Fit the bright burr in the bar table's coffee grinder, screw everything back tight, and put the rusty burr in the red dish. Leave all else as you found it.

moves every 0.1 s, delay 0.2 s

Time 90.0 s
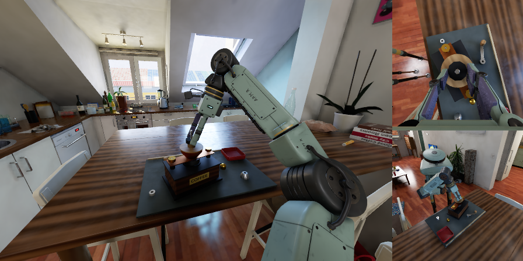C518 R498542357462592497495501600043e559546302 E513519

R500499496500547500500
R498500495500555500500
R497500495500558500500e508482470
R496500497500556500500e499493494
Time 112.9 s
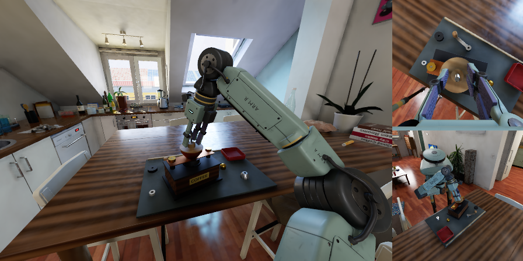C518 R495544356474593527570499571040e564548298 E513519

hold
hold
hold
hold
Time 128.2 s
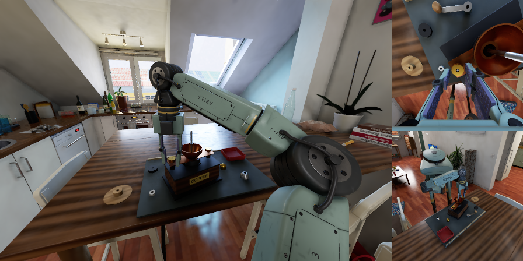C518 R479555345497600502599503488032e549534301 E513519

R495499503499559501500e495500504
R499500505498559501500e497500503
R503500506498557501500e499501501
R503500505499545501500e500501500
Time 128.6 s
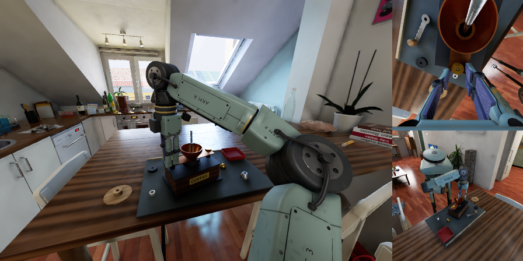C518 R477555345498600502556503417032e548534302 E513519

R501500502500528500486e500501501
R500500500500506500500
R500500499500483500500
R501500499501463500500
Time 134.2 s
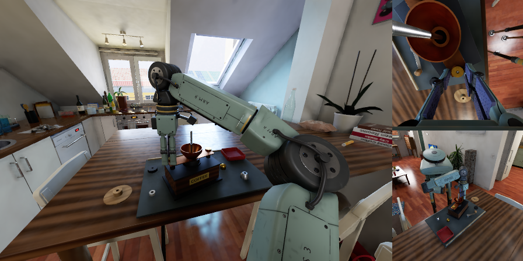C518 R478555347498600501503502400031e547534303 E513519

R501500498501449499500e500510508
R501500497501442499500e502504501
R502500497502441500494e503501498
R503500498502442500500e504501498
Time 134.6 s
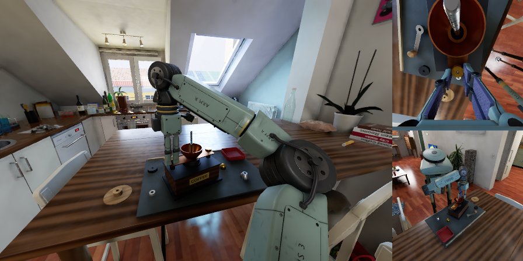C518 R478555346498600501558502418024e547538306 E513519

R503500499502442499500e503500498
R503500499502441499500e503499498
R503500500501443499500e502500498
R502500500501455499500e501500499
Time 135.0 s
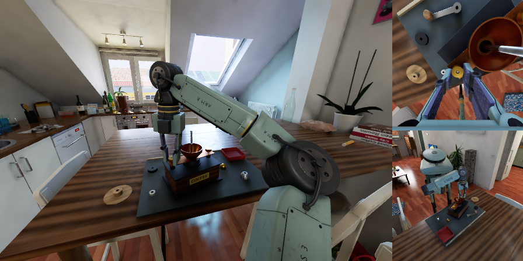C518 R479555346498600502600502490024e548538305 E513519

R501500500501471499510e501499498
R501500499500494500508
R500500498500516500500
R498500498499537500500e500486487
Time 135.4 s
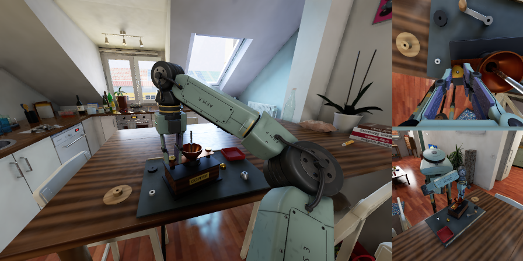C518 R480555346497600501589502545025e549538305 E513519

R496500497499551500500e498489491
R496500498499558501500e498496498
R495500499499558501500e497500503
R494500501498558501500e496500504
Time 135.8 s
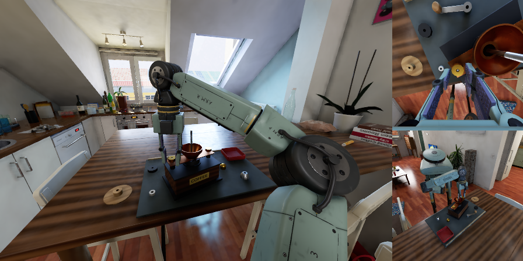C518 R479555345498600502599502488032e549534301 E513519

R495500503498559501500e495500504
R499500505499559501500e497501503
R503500506499557501500e499501501
R503500505499546501500e500500501
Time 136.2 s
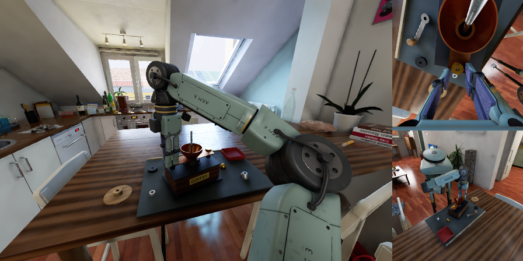C518 R477555345498600501556502417032e547534302 E513519

R501500503499530500500e499500501
R500500501500516500500
hold
hold
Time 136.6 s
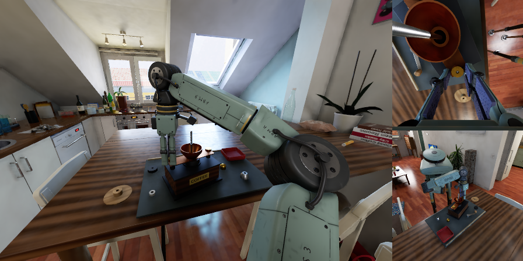C518 R478555347498600501501501400032e547534303 E513519

hold
R500500500500490499487
R500500500500478499500
R500500499500462500500
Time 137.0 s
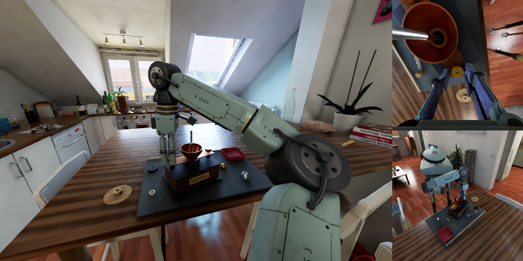C518 R478555347498600502501502400032e547534302 E513519

R501500498501449499500e501510508
R502500498502443499500e502503501
R502500499501442499500e503500498
R503500499501440500493e503500498
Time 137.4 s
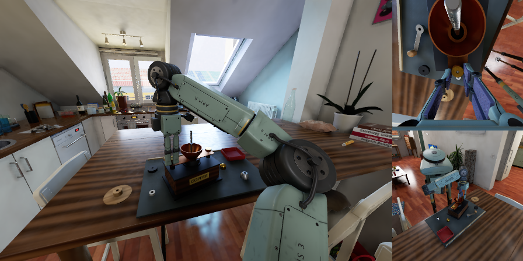C518 R478555346498600501557502418025e547538306 E513519

R503500500501442500504e503500498
R503500500502442500500e503500498
R503500501502444500500e503500498
R502500501502456500500e502500498
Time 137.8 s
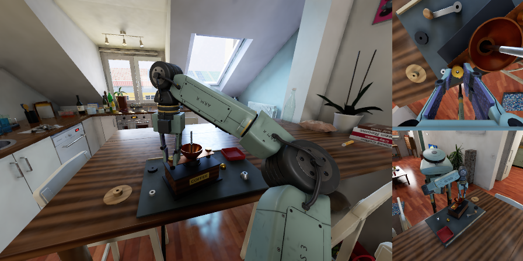C518 R479555346498600500600502491024e548538305 E513519

R501500501501472499510e501499498
R500500500501494499508
R499500499500516500500
R499500497500537501500e501488488
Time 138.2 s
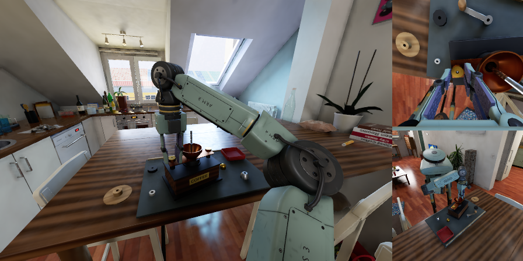C518 R480555346498600501590501544031e548538305 E513519

R497500497499551501500e500491492
R495500497499556501500e498497499
R494500499499559501500e496499503
R495500501499558501500e495500504
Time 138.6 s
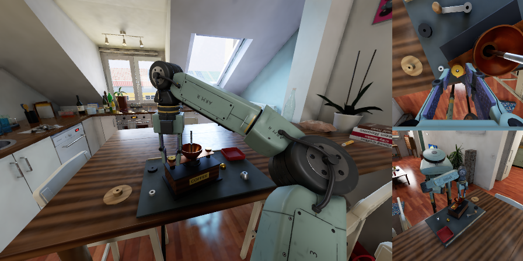C518 R479555345498600501599502487033e549534301 E513519

R496500503499559501500e495500504
R499500505499559501500e496500503
R502500506499556501500e498500502
R503500505499544501500e499500501
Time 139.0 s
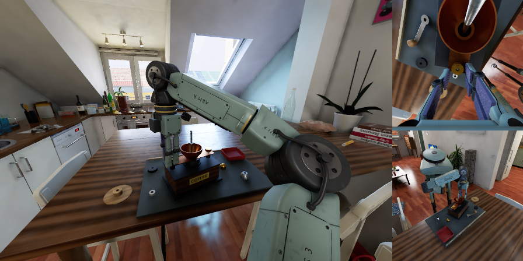C518 R477555345498600502555503417033e547534302 E513519

R502500503499529500486e500501501
R501500501500506500500
R500500499500484500500
R500500498500463499500
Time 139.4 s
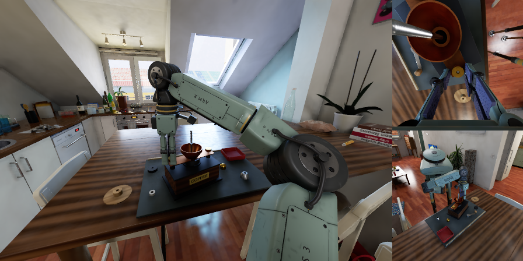C518 R478555347498600501503501400030e547534303 E513519

R501500498501449499500e500509507
R502500498501443500500e502502500
R502500499501442500500e503500498
R503500499502440500500e503500498
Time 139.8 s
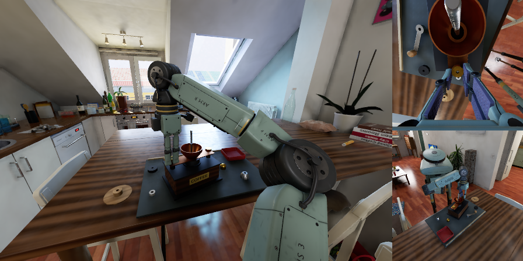C518 R478554346498600501557502418023e547538306 E513519

R503500500502441500500e503500498
R503500500502441499500e503500498
R503500501502444500500e503500498
R502500501502456500500e502500498
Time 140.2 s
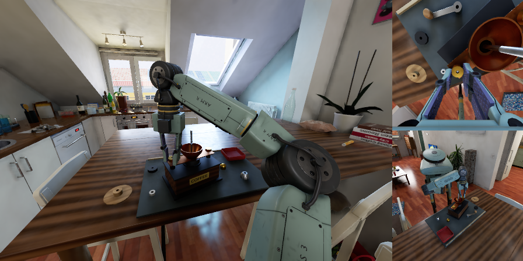C518 R479555346498600500600502491023e548538305 E513519

R501500501502471500510e501499498
R500500500501494500509
R500500499500516500500
R499500497499537500500e501487489
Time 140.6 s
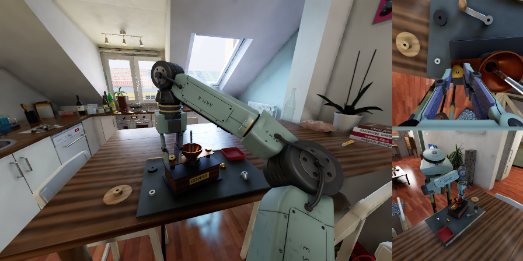C518 R480554346497600501589502545026e548538305 E513519

R496500497499551500500e499491493
R495500498499557500500e498497499
R494500499499558501500e497500502
R495500501499557501500e496500503
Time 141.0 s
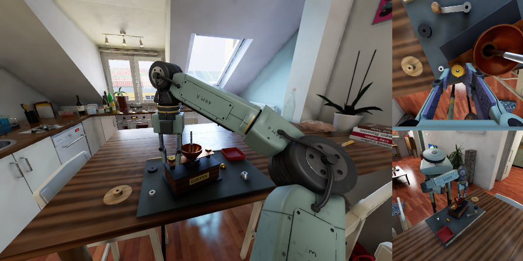C518 R479555345498600501599502487032e548534301 E513519

R495500503499558501500e496501504
R499500505499559501500e497501503
R502500506499556500500e499500501
R503500505499545500500e500500500
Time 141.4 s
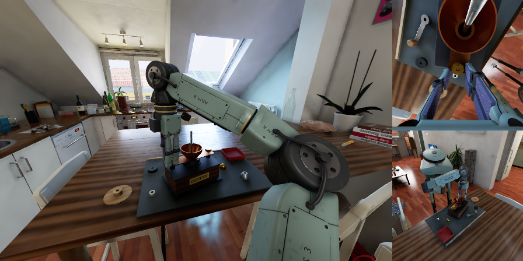C518 R477555345498600501556502417032e547534303 E513519

R502500503500530500500e500500500
R501500501500516500500
hold
hold
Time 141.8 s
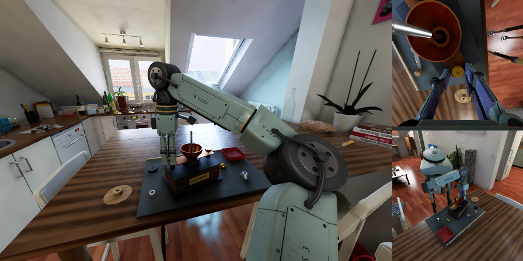C518 R478555347498600501501501400032e547534303 E513519

hold
R500500500500490501487
R500500498501477501500
R501500498501462500500
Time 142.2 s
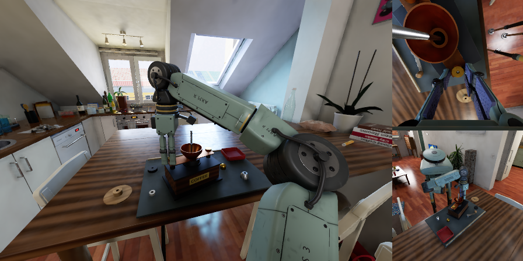C518 R478554347498600501501501400032e547534303 E513519

R501500497501449499500e500510508
R502500498501443499500e501503502
R502500498502441499500e502500498
R503500499502442499493e503500498
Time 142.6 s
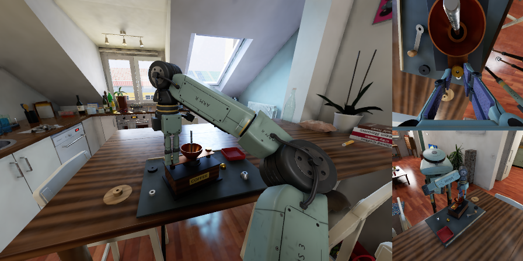C518 R478554346497600501558502419025e547538306 E513519

R503500499502442499504e503500498
R503500500502441500500e503500498
R503500501502443500500e503500498
R502500501502455500500e502500498
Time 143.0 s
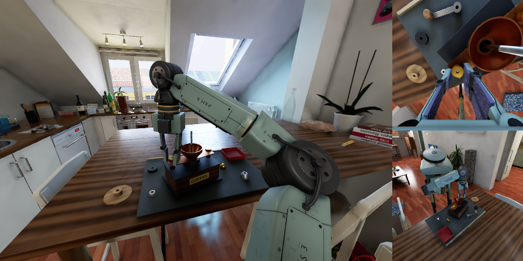C518 R479555345498600501599502490024e548538305 E513519

R501500501501472500510e502499498
R500500500501494500508
R500500499500516500500
R499500497499536500500e501488488
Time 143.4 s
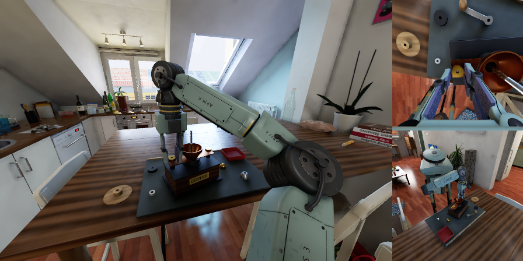C518 R480555346497600501589502545031e549538305 E513519

R497500496499551501500e499490491
R495500497499558501500e498496498
R494500499499558501500e497500503
R494500502498559501500e495500504
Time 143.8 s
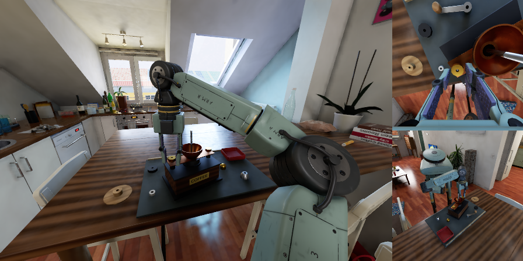C518 R479554345497600501599503488033e549534301 E513519

R495500504498559501500e495500504
R499500505499558501500e497500503
R503500506499556501500e499501501
R504500505499546501500e500501500
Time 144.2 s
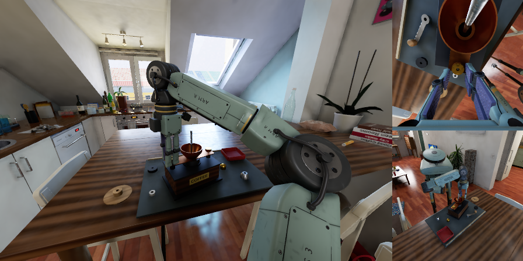C518 R477555345497600501556503417033e547534302 E513519

R502500503499529500481e500501501
R500500500500506500500
R500500499500484500500
R500500498501463499500
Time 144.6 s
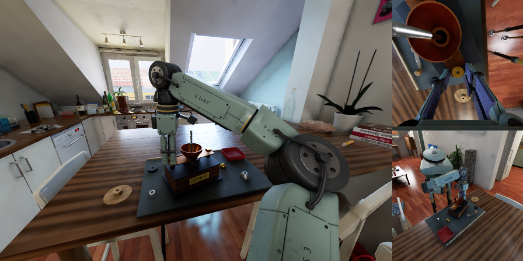C518 R478554347497600501504501400030e547534303 E513519

R501500498501448499500e500510508
R502500498502443499500e502504502
R502500498502441499500e503501499
R502500499502441499500e503500498
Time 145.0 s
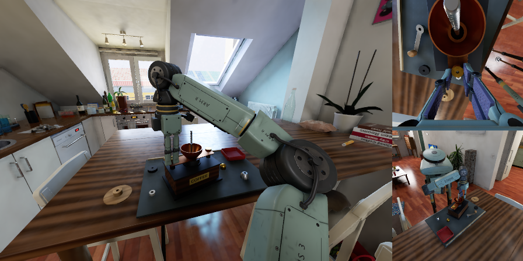C518 R478554346497600501558502418024e547538306 E513519

R503500500501442500500e503500498
R503499500502442499500e502499497
R503498501502444499500e501498497
R502497501502456499500e500496497
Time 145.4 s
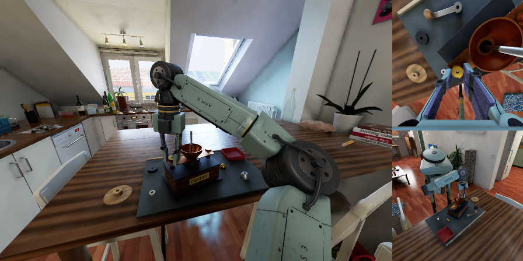C518 R479555346497600501600503491024e548539306 E513519

R501495501502470499500e499495497
R500495500502484499500e499496497
R500495500e499496497
hold
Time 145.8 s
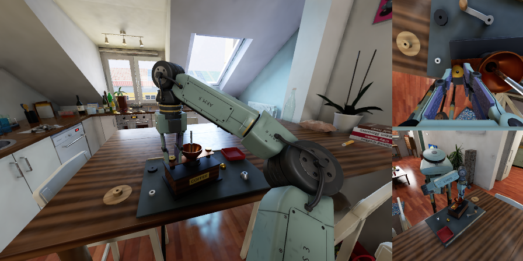C518 R480554346497600500588503547024e549538305 E513519

hold
R500495499501510500510
R499496498501522500508
R498498497500537500500e500489490
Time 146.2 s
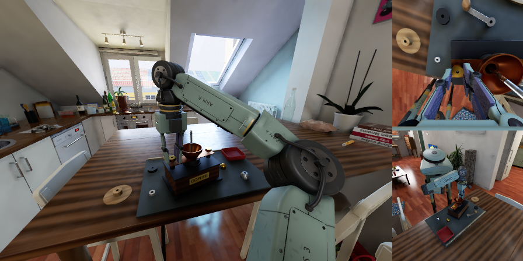C518 R480554346497600500588502548024e548538304 E513519

R497502497500548500500e500495495
R496502498499555500500e499499500
R495501499499556501500e497500502
R494501501499556501500e496500503
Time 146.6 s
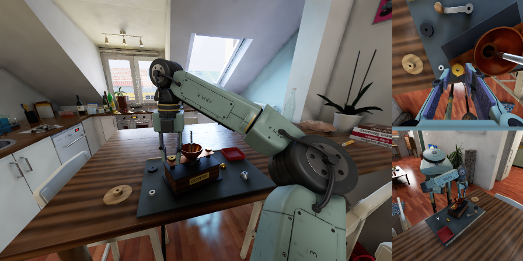C518 R479554345498600502600503492032e548534301 E513519

R495502503498556501500e496501503
R499501505498555501500e498501503
R502501506499553501500e500501501
R503501505499543500500e501500500
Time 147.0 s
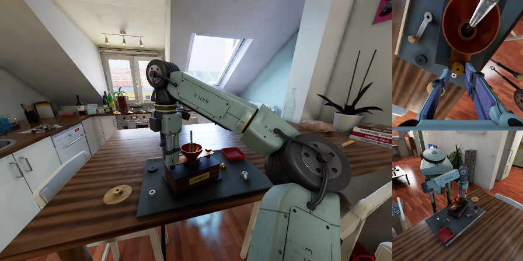C518 R477554345497600501562503421032e547534302 E513519

R502501502499527500487e500501500
R500500500500506500500
R500500499501486500500
R501500499501467500500
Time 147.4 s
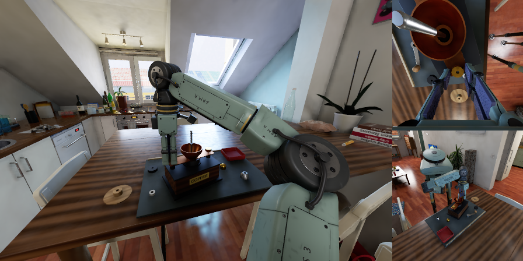C518 R478554347498600501513501401029e547534303 E513519

R501500498501454499500e501511509
R502500498501448499500e501505504
R502500498502447499495e503501499
R503500499502446500500e503500498
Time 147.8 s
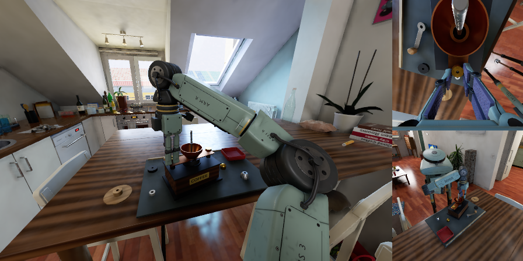C518 R478554346498600501561502420024e547538306 E513519

R503500500501447500500e503500498
R503500500502447499500e502500498
R502500500502449499500e502500498
R502500501501460500500e502500499
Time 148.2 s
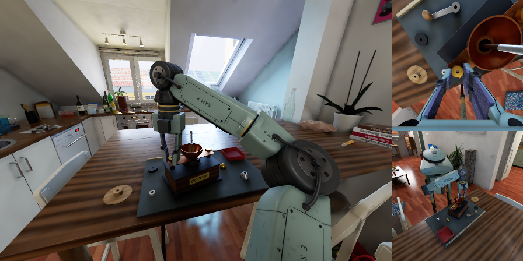C518 R479554346497600501599503487023e548538305 E513519

R501500501501474500510e502499499
R500500500501495500509
R500500498500515500500
R499500497499534500500
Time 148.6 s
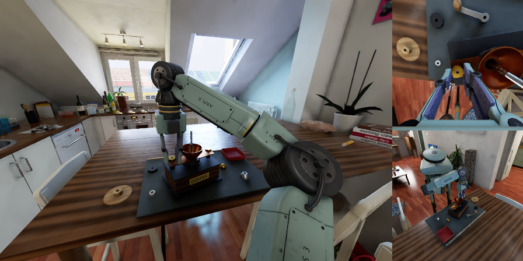C518 R480555346497600502593502536027e549539305 E513519

R497500497499546501500e499490491
R495500498499551501500e497497499
R494500500499553501500e497501503
R495500501498552501500e496500503
